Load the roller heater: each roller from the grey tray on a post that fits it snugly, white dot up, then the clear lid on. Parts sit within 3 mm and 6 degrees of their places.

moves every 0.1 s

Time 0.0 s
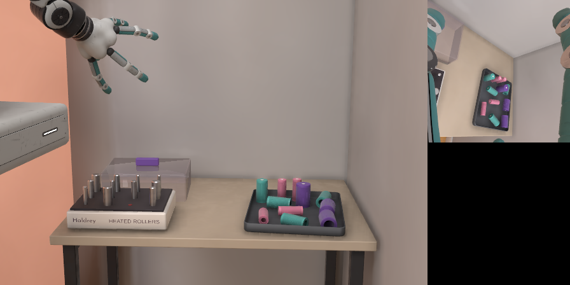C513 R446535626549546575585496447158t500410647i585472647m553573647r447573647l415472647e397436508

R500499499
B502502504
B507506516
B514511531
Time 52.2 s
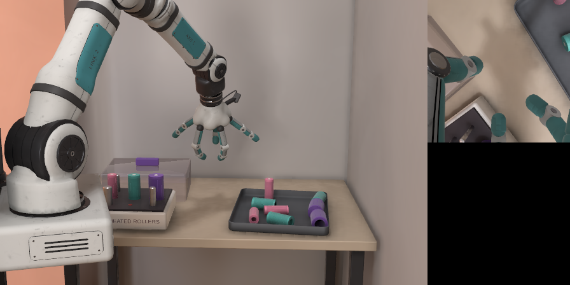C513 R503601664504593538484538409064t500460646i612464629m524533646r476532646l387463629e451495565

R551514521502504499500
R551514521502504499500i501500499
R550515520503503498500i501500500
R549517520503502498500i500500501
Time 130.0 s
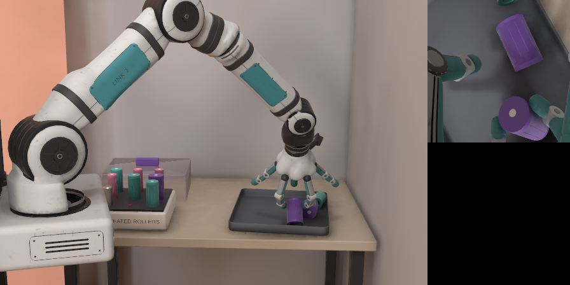C513 R552624633505588548491548413071t500458646i606466635m527535646r473536646l396466637e479509558

R499494492516500499500
R500498491506500499500m498500500
R499502490496500500500r502499500l496499496
R498503490491500501500l496499496
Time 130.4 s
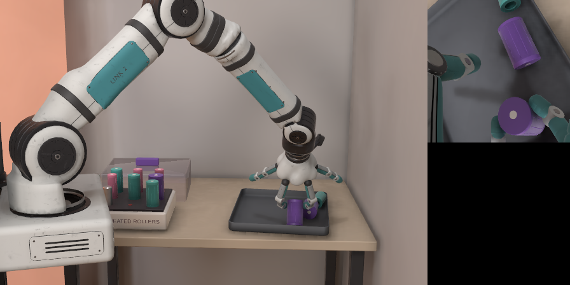C513 R552623630506582556491557418071t500457646i612464630m526535647r474535646l390464632e479507554

R498502490490500501500
R499501489490500500500l498499498
R499501489491500500500l498499498
R499500493494500500500m498500500l497499497
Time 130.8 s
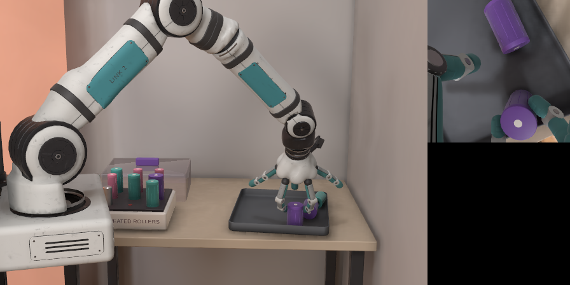C513 R551624625505590544491544411070t500457646i612464629m526535647r474535646l390464632e478507555

hold
hold
Rm499501500
Rt500500501r502501501l497499497
hold
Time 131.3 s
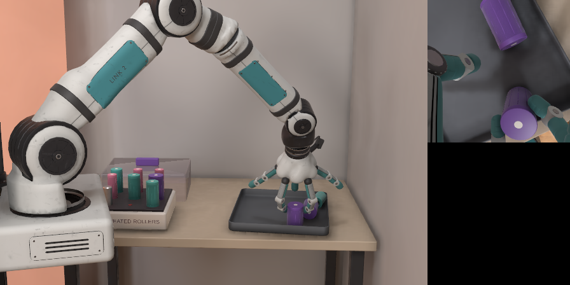C513 R551624625505591542491542410070t500457646i612464629m525535647r474534647l389464631e478507555

R498499499
hold
hold
Rr501501499
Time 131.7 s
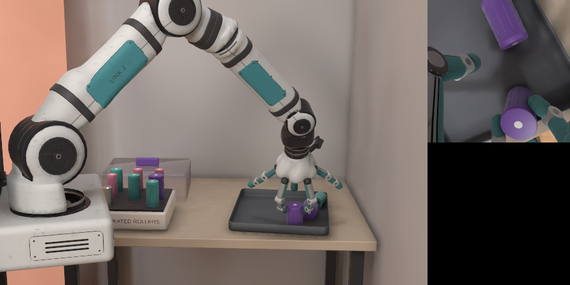C513 R551624625505591542491542410070t500457647i612464629m525535647r475535647l389464631e478507555

hold
Rt500504500m498498500r504496499l498500498
R499498498t500506500m497496500r503496500
Rr503496500
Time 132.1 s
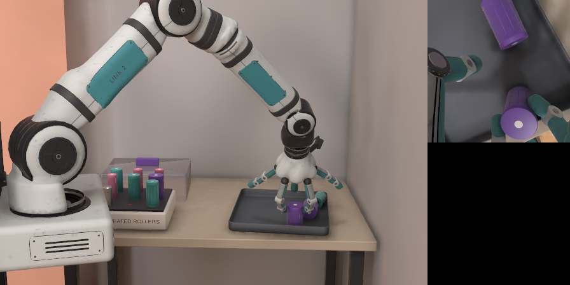C513 R551624624505591542491542410066t500460647i612464629m526534647r475533647l389464631e478507555

R500497499t500503499m498498499r502498499l498499498
R495492499502501500500t500506498i498500502m495496498r505495498l500499500
R486483499504505500500t500500499i501500500m496498500r503498500l496499496
R472474500507510499500t500499501r504499500l497499497
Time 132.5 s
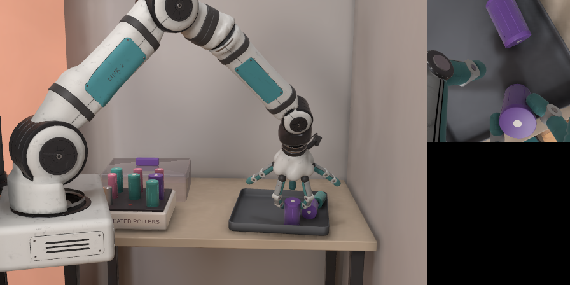C513 R548621625506589544488545411059t500465645i612464630m525531646r475530646l390464632e475503554

R457470502511515499500t500497501i501500499m495499500
R446469502512518499500l497499497
R443471501510519498500m494498499r505499499
R442473501508518498500r506499499
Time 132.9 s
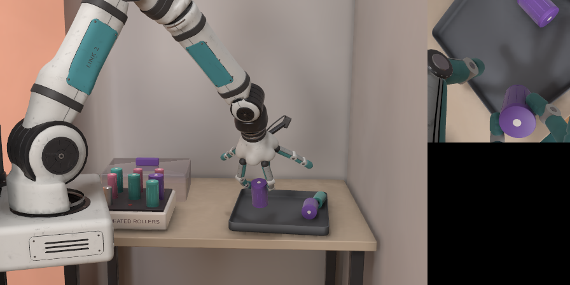C513 R527608626522581555468559425061t500463647i613464629m525531647r475531647l388464630e454489546

R441475502507517498500m494498499
R445478501506515498500m493498499r507499499
R451481501504512499500
R456483501503510499500m493498498
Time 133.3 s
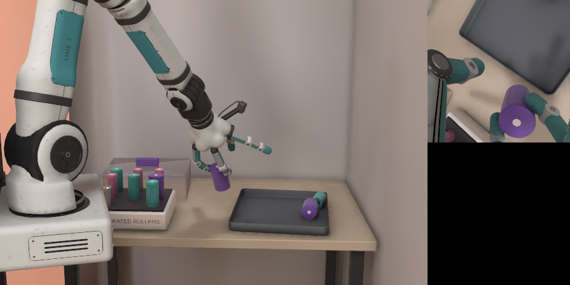C513 R504598627537575555455566440061t500463647i613464629m524530647r475531647l388464630e434481535

R456484502503510500500m492499498r508499498
R452485502502510502500
R449485502501510504500m492499498r509499498
R446485502500510506500
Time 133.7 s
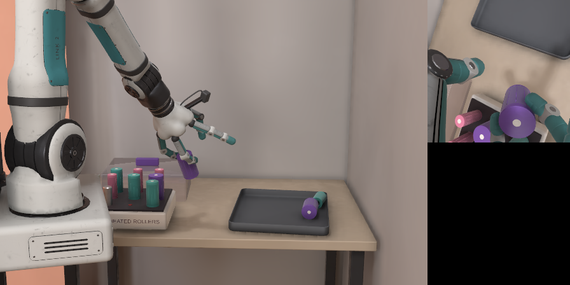C513 R484591629544574551445567450061t500463647i613464629m524530647r476531647l388464630e424480525

R444486503498510508500m491499498r510498498
R442489504496511512500
R440493505493512515500m490499498r510498498
R441501505489512517500r511498498
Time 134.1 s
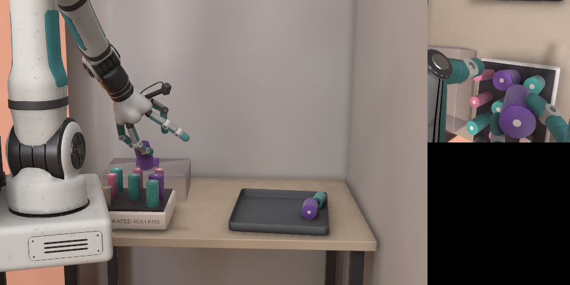C513 R461587630541581541430557457061t500463647i613464629m524530647r476531647l388464630e423480520

R446510505486511517500
R464519505486508513500m489499498
R482523503489504508500r512498498
R494516501494502504500r512498497
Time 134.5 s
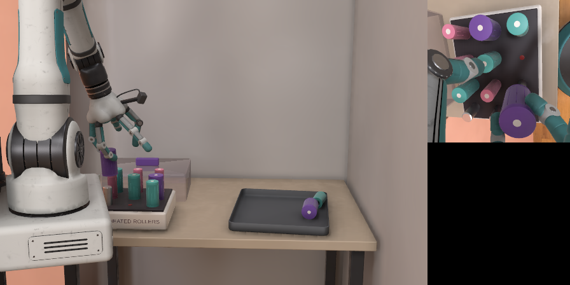C513 R440594631527595517414531459061t500463647i613464629m524530647r476531647l388464630e423480534

Rm488499497
hold
Rr513498497
Rm487499497
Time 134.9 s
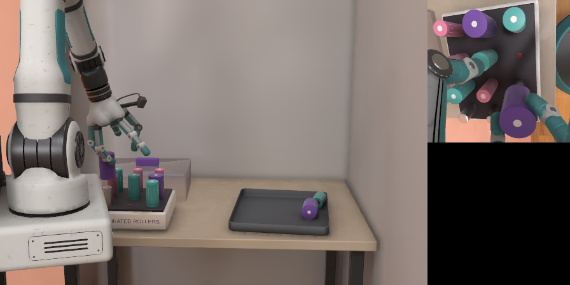C513 R440596631526595515414530459060t500462647i613464629m524531647r477530647l388464630e423481535

hold
R502499500
R502499500m486498497
Rr514498497
hold
Rm485498497
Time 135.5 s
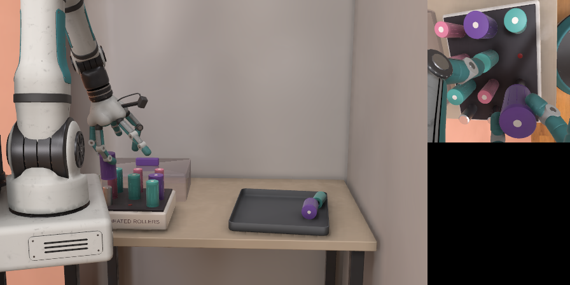C513 R441596632526595515414530459061t500463647i613464629m524531647r477530647l388464630e424481536

hold
R500504500499500501500r515498497
R499512500496500502500r515498496
R499517500496500502500m484497496
